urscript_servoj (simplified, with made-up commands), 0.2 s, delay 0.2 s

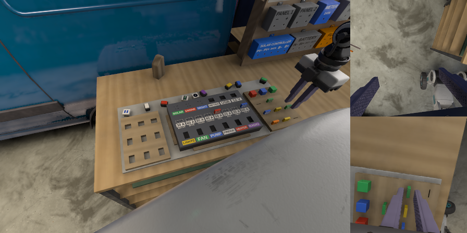R joints 77 104 -90 95 -88 77 -88, 278 -616 56, 0 0 -100, -98 21 0, 22. L joints 122 79 -94 111 -73 114 -133, 349 400 276, 0 0 -100, 20 -98 0, 128. Torso joints 286. Base. Head -28 53. Camera 135 -34 505, 53 -28 -80, -47 -88 0
right: servoj([1.3381, 1.8212, -1.5731, 1.6550, -1.5340, 1.3392, -1.5274])
right: rq_move(211)
left: servoj([2.1354, 1.3838, -1.6407, 1.9412, -1.2789, 1.9818, -2.3215])
left: rq_move(0)
set_torso([0.286])
set_base([0.000, 0.000, 0.0000])
set_head([-0.4874, 0.9337])

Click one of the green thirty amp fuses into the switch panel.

right: servoj([1.3148, 1.8063, -1.6079, 1.6430, -1.5329, 1.2820, -1.5262])
set_base([0.000, 0.000, -0.0002])
set_head([-0.4885, 0.9331])
